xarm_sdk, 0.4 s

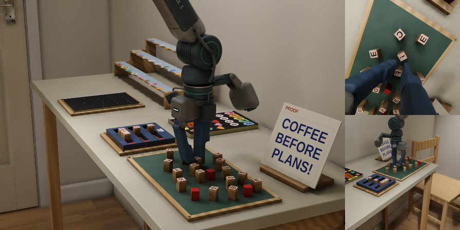R 640 -82 22, 0 0 -100, 99 -13 0, 15. Camera -233 -922 502, 66 69 -30, 73 -69 0
arm.set_servo_cartesian([640.1, -81.9, 22.3, -179.9, -0.1, 82.3])
arm.set_gripper_position(141)

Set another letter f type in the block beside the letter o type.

arm.set_servo_cartesian([639.7, -82.6, 37.1, -179.9, -0.1, 82.3])
arm.set_gripper_position(103)
